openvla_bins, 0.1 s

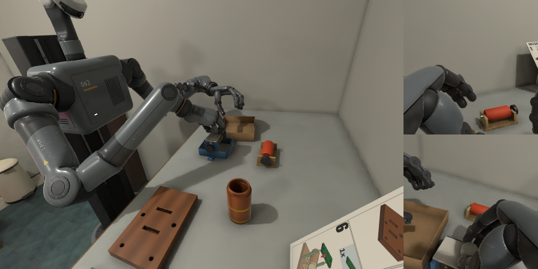R 46 -20 675, 33 57 75, 90 4 -43, 18, tips 17 30 123, 25 64 125, 6 65 124, -13 40 66. L 114 -105 737, 22 92 -32, -77 37 53, 50, tips 17 -13 124, 27 -80 125, 6 -80 124, -16 -80 121. Base. Camera 1204, -11 -87 -48

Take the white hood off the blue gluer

128 128 128 128 128 128 6 128 128 128 128 128 128 128 128 128 128 128 127 128 128 128 128 128 128 134 128 128 128 128 128 128 128 128 128 128 128 128 128 128 128
